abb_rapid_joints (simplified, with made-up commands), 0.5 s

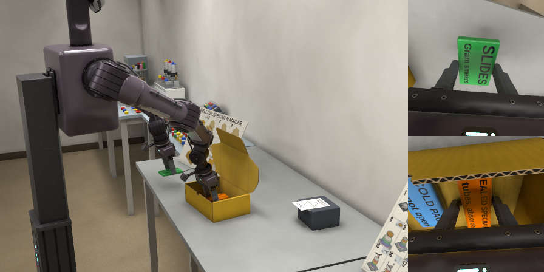R joints 61 -6 -105 43 -51 -22 137, 532 40 17, 25 0 -97, 0 100 0, 58. L joints 52 61 -85 96 -49 -27 114, 464 301 83, 24 0 -97, 0 100 0, 57. Torso joints 885. Base. Camera -332 -1642 813, 43 86 -27, 89 -45 -4
T_ROB_R: MoveAbsJ [60.6,-5.6,-105.2,43.3,-50.6,-22.5,137.0], v10, fine, tool0;
T_ROB_R: g_MoveTo 57.5;
T_ROB_L: MoveAbsJ [52.3,60.9,-85.4,96.1,-49.0,-26.5,114.3], v10, fine, tool0;
T_ROB_L: g_MoveTo 57.3;
Set_torso [885.1];
Set_base [0.0,0.0,0.0];

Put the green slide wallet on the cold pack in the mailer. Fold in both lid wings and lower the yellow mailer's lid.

T_ROB_R: MoveAbsJ [64.0,-1.8,-101.9,52.2,-56.0,-25.4,140.6], v80, fine, tool0;
T_ROB_L: MoveAbsJ [52.4,60.9,-85.5,96.2,-48.9,-26.5,114.3], v10, fine, tool0;
T_ROB_L: g_MoveTo 54.9;
Set_base [-0.2,0.0,0.0];
